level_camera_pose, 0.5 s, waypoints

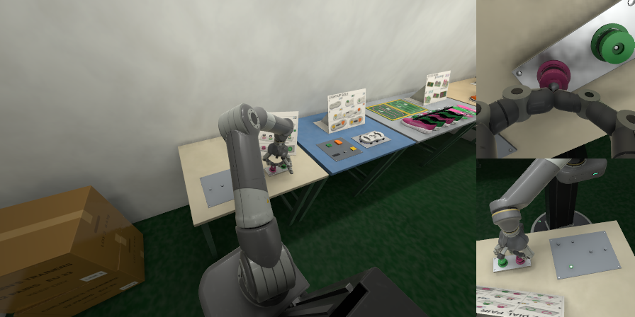R 224 718 680, 0 100 0, 97 0 -24, 0, tips 0 -13 157, 30 100 174, 0 6 159, -30 106 171. Camera 777, 0 70 72, 100 0 0
R556680420500600500597500476000t500500500i500500500m500500500r500500500

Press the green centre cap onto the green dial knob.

R548673420506597525597500476018t500490500i500525483m500514501r500514490
